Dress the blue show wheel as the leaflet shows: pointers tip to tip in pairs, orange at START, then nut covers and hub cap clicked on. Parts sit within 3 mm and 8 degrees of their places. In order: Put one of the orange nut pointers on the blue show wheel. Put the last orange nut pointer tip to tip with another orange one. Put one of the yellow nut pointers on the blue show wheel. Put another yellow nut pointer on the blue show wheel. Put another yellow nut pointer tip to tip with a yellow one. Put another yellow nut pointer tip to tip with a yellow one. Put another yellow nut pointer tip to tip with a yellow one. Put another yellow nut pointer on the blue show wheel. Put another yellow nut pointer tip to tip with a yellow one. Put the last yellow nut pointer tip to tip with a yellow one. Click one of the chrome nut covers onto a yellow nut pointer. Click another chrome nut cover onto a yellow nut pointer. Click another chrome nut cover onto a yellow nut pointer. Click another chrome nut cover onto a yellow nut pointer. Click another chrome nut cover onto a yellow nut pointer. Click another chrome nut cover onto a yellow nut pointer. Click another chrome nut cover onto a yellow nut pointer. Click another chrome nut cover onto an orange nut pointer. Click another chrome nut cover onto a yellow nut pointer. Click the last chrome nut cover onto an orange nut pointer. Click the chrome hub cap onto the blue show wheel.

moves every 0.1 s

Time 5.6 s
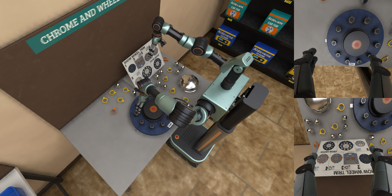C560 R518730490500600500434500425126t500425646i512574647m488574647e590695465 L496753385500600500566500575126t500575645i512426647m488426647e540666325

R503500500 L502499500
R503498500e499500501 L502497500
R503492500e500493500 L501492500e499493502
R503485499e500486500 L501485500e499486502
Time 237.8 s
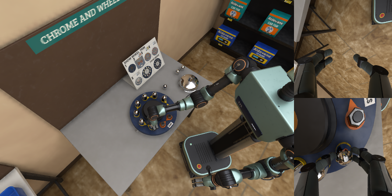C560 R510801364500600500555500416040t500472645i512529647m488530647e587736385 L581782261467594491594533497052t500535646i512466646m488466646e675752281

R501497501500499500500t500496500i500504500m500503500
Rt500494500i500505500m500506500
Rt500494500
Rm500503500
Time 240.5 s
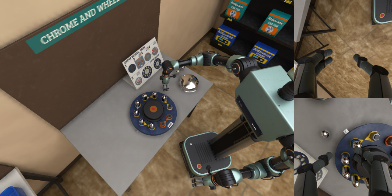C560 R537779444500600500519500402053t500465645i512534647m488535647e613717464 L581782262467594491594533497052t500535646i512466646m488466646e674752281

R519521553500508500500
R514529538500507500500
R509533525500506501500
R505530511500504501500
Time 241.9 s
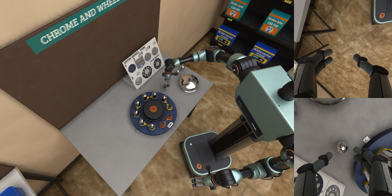C560 R543797462500600500507500400053t500465645i512534647m488535647e619715467 L581782262467594491594533497052t500535646i512466646m488466646e674752281

hold
hold
R499509501500501500500
R497520502
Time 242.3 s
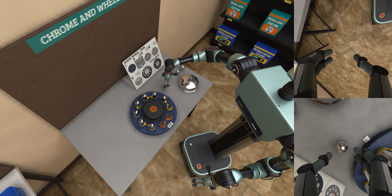C560 R543798463500600500507500400053t500465645i512534647m488535647e619717466 L581782262467594491594533497052t500535646i512466646m488466646e674752281

R498527501
R498527501
R500525501
R501519500
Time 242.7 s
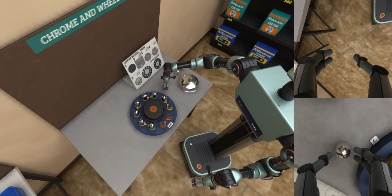C560 R541810463500600499506499400053t500465645i512534647m488535647e617726458 L581782262467594491594533497052t500535646i512466646m488466646e674752281

R501513500
R501507500t500504500i500496500m500496500
R501502499t500511500i500489500m500489500
Rt500507499i500495499m500495499
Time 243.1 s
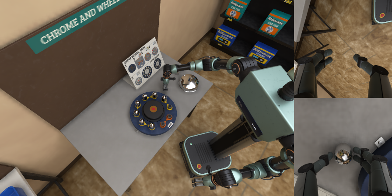C560 R541815463500600500506500400045t500469645i512530647m488531647e616728455 L581782262467594491594533497052t500535646i512466646m488466646e674752281

Rt500502500i500498500m500497500
Rt500502500i500498500m500498500
Rt500512497i500489498m500490498
Rt500523492i500482495m500483495
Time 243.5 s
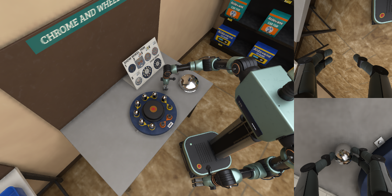C560 R541814463500600500506500400038t500472645i512528647m488526646e616728455 L581782262467594491594533497052t500535646i512466646m488466646e674752281

Rt500526490i500478493m500480494
R501497500t500520493i500483495m500486496
R501486499t500515495i500486496m500489497
R501472498500499500500
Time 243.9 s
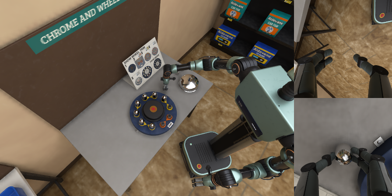C560 R541812463500600500506500400035t500474645i512528646m488525646e616727457 L581782262467594491594533497052t500535646i512466646m488466646e674752281

R500456493500497500500
R500444484500496500500t500514496
R499444469500496500500t500515495
R497454456500496499500t500518494i500484495m500487496
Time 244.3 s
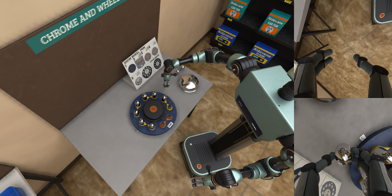C560 R541792457499600500511501401036t500473645i512527646m488525646e618715467 L581782262467594491594533497052t500535646i512466646m488466646e674752281

R495465445500496499500t500520493i500483495m500486496
R494476437499496500500t500521493i500482495m500485496
R494487434499496500500
R495494434500495500500t500515495i500486496m500489497
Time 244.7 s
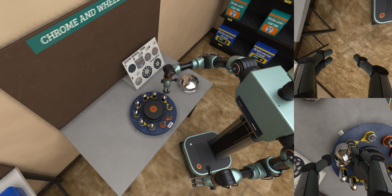C560 R538781432500600500517500402035t500474645i512527646m488525646e614727456 L581782262467594491594533497052t500535646i512466646m488466646e674752281

R495498432500495500500
R494499433500496500500t500513496i500487497m500490498
R494499433500496500500t500514496
R495500433500496500500
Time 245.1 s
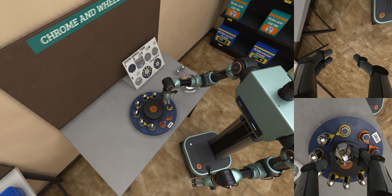C560 R535781403500600500524500403036t500473645i512527646m488525646e608745425 L581782261467594491594533497052t500535646i512466646m488466646e674752281

R495503434500496500500
R495506436500496500500
R495512443500496500500
R497516456501496500500
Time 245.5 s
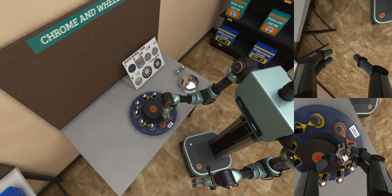C560 R532784376501600500530500404036t500473645i512527647m488525646e606748394 L581782261467594491594533497052t500535646i512466646m488466646e674752281

R498519474
R500518489499499501500t500517495i500485496m500488496
R501511499t500515496i500487497m500490497
Rt500513496
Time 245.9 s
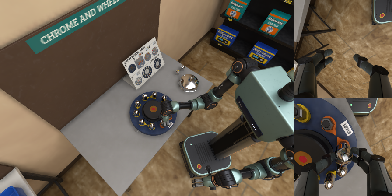C560 R532791368500600500532500405036t500473645i512527647m488525646e607747388 L581782261467594491594533497052t500535646i512466646m488466646e674752281

hold
R501499500i500488497m500491497
hold
hold
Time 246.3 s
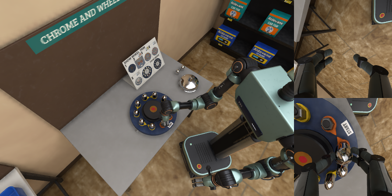C560 R532792369500600500532500405036t500473645i512527647m488525646e608747388 L581782261467594491594533497052t500535646i512466646m488466646e674752281

hold
hold
hold
R501499501
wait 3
R500507501
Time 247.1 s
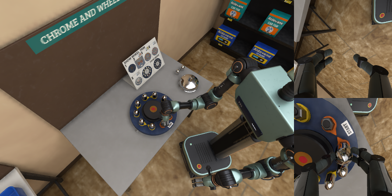C560 R532792369500600500532500405036t500473645i512527647m488525646e608747388 L581782261467594491594533497052t500535646i512466646m488466646e674752281

R499515500
R500517500t500514496i500487497m500490498
R501514500
R501514501
